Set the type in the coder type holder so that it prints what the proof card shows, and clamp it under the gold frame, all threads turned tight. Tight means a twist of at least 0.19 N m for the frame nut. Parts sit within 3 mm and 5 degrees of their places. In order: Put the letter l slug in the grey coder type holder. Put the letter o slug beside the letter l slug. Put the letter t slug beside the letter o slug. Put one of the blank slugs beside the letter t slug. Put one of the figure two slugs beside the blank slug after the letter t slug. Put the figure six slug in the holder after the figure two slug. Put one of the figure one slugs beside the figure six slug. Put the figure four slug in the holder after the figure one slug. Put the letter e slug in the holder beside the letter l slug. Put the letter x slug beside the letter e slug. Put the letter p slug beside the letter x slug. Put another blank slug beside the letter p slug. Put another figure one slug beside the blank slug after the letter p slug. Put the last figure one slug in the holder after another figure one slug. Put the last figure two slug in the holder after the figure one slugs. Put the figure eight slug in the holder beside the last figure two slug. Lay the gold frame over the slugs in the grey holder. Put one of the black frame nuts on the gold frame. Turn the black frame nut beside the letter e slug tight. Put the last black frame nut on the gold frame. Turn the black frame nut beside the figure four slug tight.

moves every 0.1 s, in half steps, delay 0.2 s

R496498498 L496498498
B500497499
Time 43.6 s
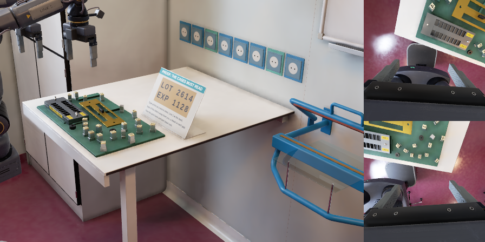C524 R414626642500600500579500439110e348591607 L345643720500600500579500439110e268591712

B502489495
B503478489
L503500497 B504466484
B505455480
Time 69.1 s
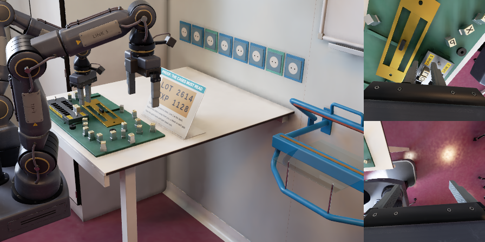C524 R473625559500600500561500421110e401591542 L403688701500600500457500410028e335594680

L608498434500394498500
L604498436500396498500
L606498434500392498500e597518453
L606502436500392498500e598524445
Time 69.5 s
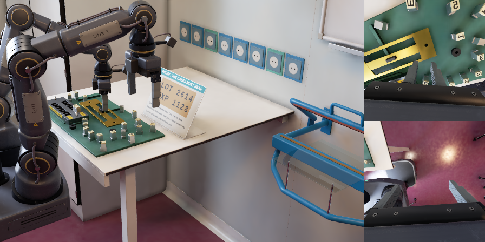C524 R473625559500600500561500421110e401591542 L429688686500600500539501408028e358597676

L608508436500394498500e599532441
L603516440500398498500
L579520450498418498500
L556522465498440498500
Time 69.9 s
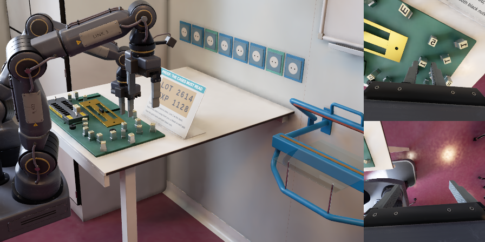C524 R473626559500600500561500421110e401591542 L451690673499600501591501460028e378603664

L527512484500470498500
L507504495
hold
hold
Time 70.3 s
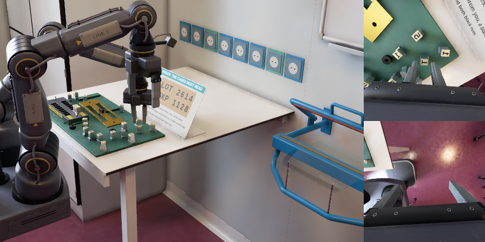C524 R473626559500600500561500421110e401591542 L459693668500600500599500486028e386607659

hold
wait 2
L495498503
hold
hold
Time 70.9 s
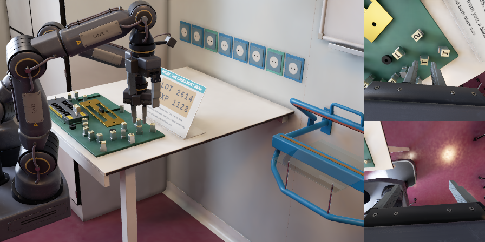C524 R473626559500600500561500421110e401591542 L459693668500600500599500486028e385607659

L498498500
hold
L498510500
L498532500
L498542500
L498536500
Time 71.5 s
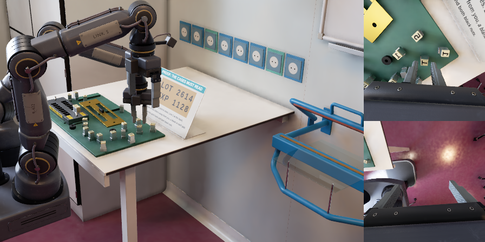C524 R473626559500600500561500421110e401591542 L459694669500600500599500486028e386608659

L498520502
hold
hold
hold
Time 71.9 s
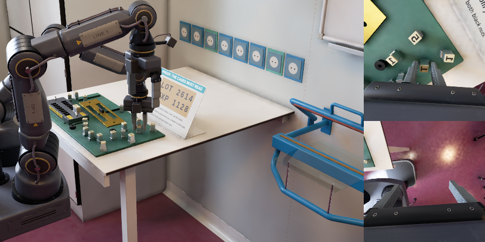C524 R473626559500600500561500421110e401591542 L459701669500600500599500486028e388609660

L498498500500500500482
hold
hold
hold
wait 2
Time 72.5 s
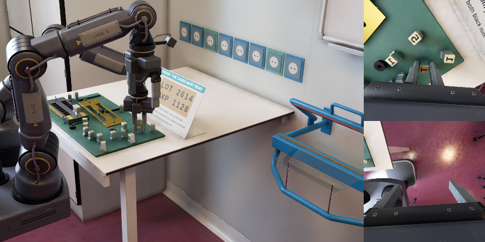C524 R473626559500600500561500421110e401591542 L459701669500600500599500486017e388610660

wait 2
L496476501
L496450501
L489420504500506500500
L480410511500516500500
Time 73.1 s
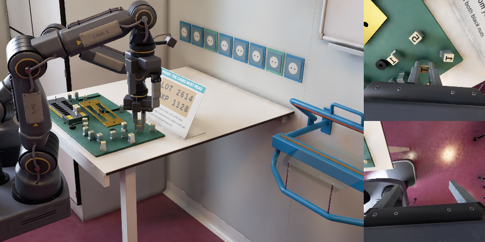C524 R473626559500600500561500421110e401591542 L459696669500600500599500486017e387608659

L460434524498536500500
L437476536498556500500
L412498553500576500500
L394500564500594500500
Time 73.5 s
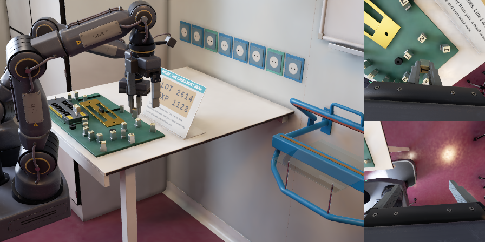C524 R473626559500600500561500421110e401591542 L452684673500600500593500462017e377602664

L388498569500602502500
L385498571502604502500
L383498570502604500500
L386498569500604500500
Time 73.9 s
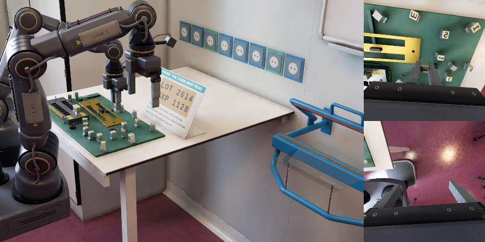C524 R473625559500600500561500421110e401591542 L432684685500600500554500416017e363597672

L386498569500604502500
L388500567500602502500
L394500564500598500500
L403498559502590500500
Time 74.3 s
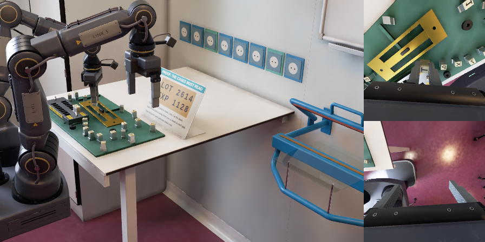C524 R473625559500600500561500421110e401591542 L406684701500600500474500403017e338594679

L422498546502572500500
L442498533500554502500
L460498524500538502500
L475500516500524500500
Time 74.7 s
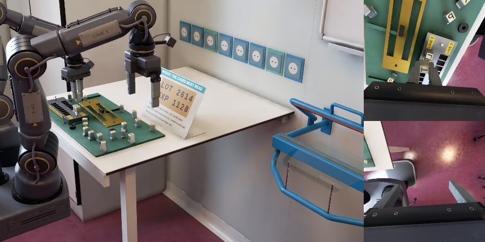C524 R473625559500600500561500421110e401591542 L389684712500600500428500430017e326593678

L485506508502512500500
L491514503500506500500
L496530499
L498544500
